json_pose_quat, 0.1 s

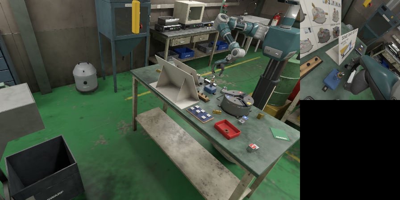R 458 -149 998, 0 0 -100, 26 -97 0, 39, tips 15 19 124, 24 73 126, 6 73 125, -10 40 60, -22 40 54. Base. Camera 1586 724 1618, -42 -70 -58, -88 47 6
{"arm": {"position": [0.458, -0.149, 0.998], "rotation": [0.001, -0.991, -0.131, 0.002], "gripper": 0.039, "thumb": [0.015, 0.019, 0.124], "index": [0.024, 0.073, 0.126], "middle": [0.006, 0.073, 0.125], "ring": [-0.010, 0.040, 0.060], "little": [-0.022, 0.040, 0.054]}, "base": [0.000, 0.000, 0.000]}

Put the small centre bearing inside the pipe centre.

{"arm": {"position": [0.418, -0.121, 0.987], "rotation": [-0.002, -0.977, -0.212, 0.004], "gripper": 0.044, "thumb": [0.015, 0.018, 0.124], "index": [0.024, 0.077, 0.126], "middle": [0.006, 0.076, 0.125], "ring": [-0.010, 0.040, 0.063], "little": [-0.021, 0.039, 0.059]}}
